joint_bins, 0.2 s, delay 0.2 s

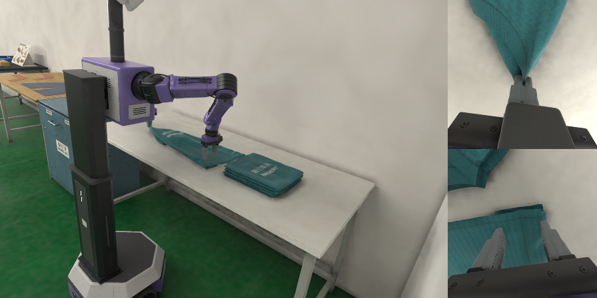R joints 111 56 34 117 -81 -59 -9, 404 -275 61, 0 0 -100, -99 12 0, 57. L joints 63 66 92 91 -80 -80 -47, 485 382 38, 0 0 -100, -99 13 0, 3. Torso joints 830. Base. Camera -655 -1222 696, 72 58 -38, 65 -75 9

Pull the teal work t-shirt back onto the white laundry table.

119 125 131 122 123 132 128 154 128 128 128 128 128 128 128 0 128 128 128 128
